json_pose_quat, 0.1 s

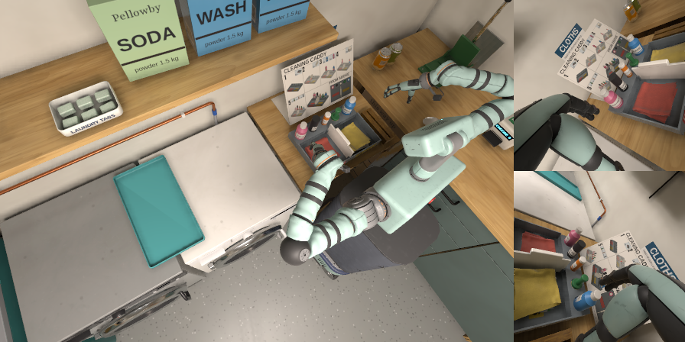R 329 -262 283, 0 1 -100, 82 58 1, 81, tips 12 -10 103, 18 89 104, 3 90 105. L 325 218 272, 0 0 -100, -83 56 0, 81, tips 13 11 103, 18 -89 104, 3 -90 106. Base. Camera 124 711 1234, 28 -27 -92, -61 -79 4
{"right": {"position": [0.329, -0.262, 0.283], "rotation": [0.000, 0.459, 0.888, 0.004], "gripper": 0.081, "thumb": [0.012, -0.010, 0.103], "index": [0.018, 0.089, 0.104], "middle": [0.003, 0.090, 0.105]}, "left": {"position": [0.325, 0.218, 0.272], "rotation": [0.001, 0.467, -0.884, 0.001], "gripper": 0.081, "thumb": [0.013, 0.011, 0.103], "index": [0.018, -0.089, 0.104], "middle": [0.003, -0.090, 0.106]}, "base": [0.000, 0.000, 0.000]}

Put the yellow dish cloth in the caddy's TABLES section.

{"done": true}
